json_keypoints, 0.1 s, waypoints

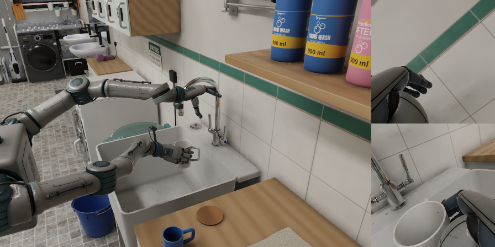R 717 200 879, 64 55 -54, 65 -76 -1, 70, tips 14 5 123, 21 91 122, 4 89 123, -13 86 119, -28 86 105. L 806 107 1130, 62 4 -78, -78 -6 -63, 93, tips 15 11 122, 21 -104 119, 4 -105 123, -13 -105 119, -28 -102 98. Camera 310 -896 1593, 32 84 -44, 93 -37 -3
{"right": {"points": [640.0, 134.4, 943.2, 687.5, 234.7, 879.1, 745.8, 166.3, 878.3], "thumb": [14.5, 5.0, 122.6], "index": [21.0, 91.1, 122.2], "middle": [3.8, 88.8, 122.8], "ring": [-12.7, 85.5, 119.2], "little": [-28.1, 86.2, 105.2]}, "left": {"points": [730.7, 101.9, 1223.5, 761.7, 103.8, 1094.5, 849.6, 110.5, 1165.3], "thumb": [15.1, 10.5, 122.3], "index": [21.1, -103.7, 118.9], "middle": [4.2, -104.6, 122.8], "ring": [-12.5, -105.5, 119.4], "little": [-28.1, -101.8, 98.2]}}

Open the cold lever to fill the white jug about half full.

{"right": {"points": [639.4, 134.7, 903.9, 691.7, 229.5, 839.9, 740.7, 171.9, 839.3], "thumb": [15.4, 37.1, 116.6], "index": [20.5, 73.4, 123.1], "middle": [4.0, 79.6, 122.0], "ring": [-12.5, 81.3, 119.2]}, "left": {"points": [730.9, 101.7, 1184.1, 762.1, 103.5, 1055.1, 849.9, 110.2, 1126.1], "thumb": [15.3, 10.3, 121.9], "index": [21.0, -103.9, 119.2], "middle": [4.0, -103.9, 122.8], "ring": [-12.5, -105.1, 119.0], "little": [-28.0, -102.1, 98.5]}}
